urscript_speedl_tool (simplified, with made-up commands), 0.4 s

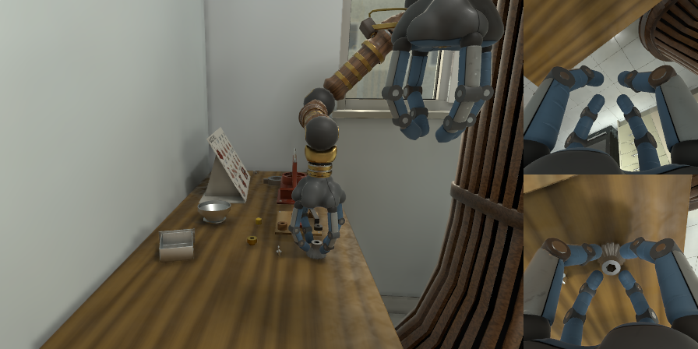R 143 385 825, 0 100 0, 43 0 -90, 43, tips 0 -31 179, 32 -1 179, 0 32 179, -31 0 179. L 247 53 499, 0 100 0, -9 0 100, 36, tips 0 28 179, 27 0 179, 0 -27 179, -27 0 179. Base. Camera 420, 0 24 97, 100 0 0

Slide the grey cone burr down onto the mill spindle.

right: speedl(in_tool([0.000, 0.000, 0.000, 0.00, 0.00, 0.00]), a=5)
right: rq_move(246)
right: set_thumb([0.000, 0.031, 0.001])
right: set_index([-0.038, 0.001, 0.000])
right: set_middle([0.001, -0.031, -0.001])
right: set_ring([0.032, 0.000, 0.000])
left: speedl(in_tool([0.000, 0.000, 0.000, 0.00, 0.00, 0.00]), a=5)
left: rq_move(209)
left: set_thumb([0.000, 0.000, 0.000])
left: set_index([0.000, 0.000, 0.000])
left: set_middle([0.000, 0.000, 0.000])
left: set_ring([0.000, 0.000, 0.000])
set_base([0.000, 0.000, 0.000])
